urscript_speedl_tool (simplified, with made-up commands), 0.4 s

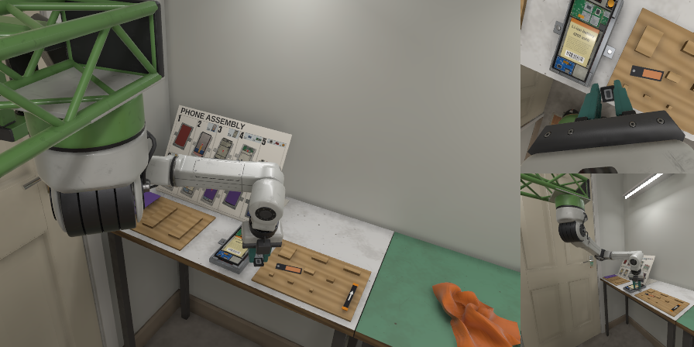R 39 730 844, -3 95 30, 99 0 12, 26. Base. Camera 1597, 3 50 87, 100 -6 0

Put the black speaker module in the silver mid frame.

speedl(in_tool([0.056, -0.076, 0.024, 0.38, -0.01, -1.20]), a=5)
rq_move(191)
set_base([0.000, 0.000, 0.000])
